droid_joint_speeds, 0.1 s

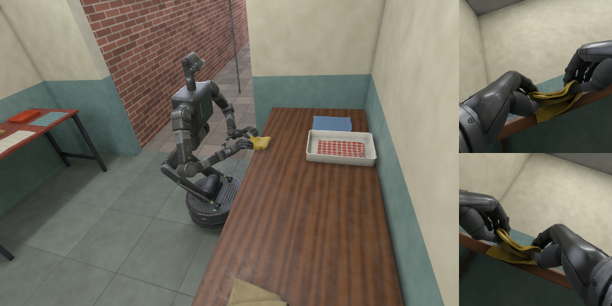R joints 17 38 -73 110 -98 -59 126, 400 -45 22, 86 40 -31, 34 0 94, 0, tips 16 43 122, 22 59 126, 3 58 125, -13 52 122, -28 54 109. L joints 13 37 -68 111 -99 -55 126, 403 47 27, 87 -39 -31, -34 0 -94, 2, tips 16 -43 121, 20 -60 124, 4 -60 123, -12 -58 122, -27 -60 109. Torso joints 251. Base. Camera 829 -1388 986, -33 74 -58, 94 31 -13

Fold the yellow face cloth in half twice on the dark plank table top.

[0.00, 0.00, 0.00, 0.00, 0.00, 0.00, 0.00, 1.00, 0.000, 0.000, 0.000, 0.000, 0.000, 0.000, 0.000, 0.000, 0.000, 0.000, 0.000, 0.000, 0.000, 0.000, 0.000, 0.01, -0.02, -0.01, -0.07, -0.04, -0.02, 0.06, 1.00, -0.005, -0.013, 0.000, 0.001, 0.009, 0.002, 0.000, 0.000, 0.000, 0.000, 0.000, 0.000, 0.000, 0.014, 0.000, 0.000, 0.000, 0.000, 0.00]
